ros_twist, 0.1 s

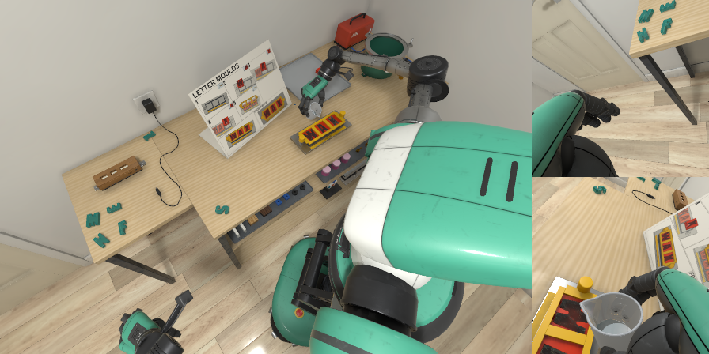R 318 -549 912, -14 16 -98, 68 74 2, 38, tips 15 20 124, 24 73 125, 6 74 125, -10 43 56, -22 42 51. L 469 332 971, 0 0 -100, -100 0 0, 96, tips 15 12 123, 21 -106 124, 4 -106 125, -13 -107 122, -28 -104 102. Base. Camera 210 215 1713, 19 -44 -88, -93 -37 -1

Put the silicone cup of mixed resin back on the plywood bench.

right_twist: {linear: {x: 0.154, y: 0.222, z: -0.015}, angular: {x: 0.17, y: 0.08, z: -0.28}}
right_gripper: {position: 0.023}
right_thumb: {thumb_x: 0.000, thumb_y: 0.000, thumb_z: 0.000}
right_index: {index_x: 0.000, index_y: 0.000, index_z: 0.000}
right_middle: {middle_x: 0.000, middle_y: 0.000, middle_z: 0.000}
right_ring: {ring_x: 0.000, ring_y: 0.000, ring_z: 0.000}
right_little: {little_x: 0.000, little_y: 0.000, little_z: 0.000}
left_twist: {linear: {x: 0.000, y: 0.000, z: 0.000}, angular: {x: 0.00, y: 0.00, z: 0.00}}
left_gripper: {position: 0.096}
left_thumb: {thumb_x: 0.000, thumb_y: 0.000, thumb_z: 0.000}
left_index: {index_x: 0.000, index_y: 0.000, index_z: 0.000}
left_middle: {middle_x: 0.000, middle_y: 0.000, middle_z: 0.000}
left_ring: {ring_x: 0.000, ring_y: 0.000, ring_z: 0.000}
left_little: {little_x: 0.000, little_y: 0.000, little_z: 0.000}
cmd_vel: {linear: {x: 0.000, y: 0.000}, angular: {z: 0.00}}
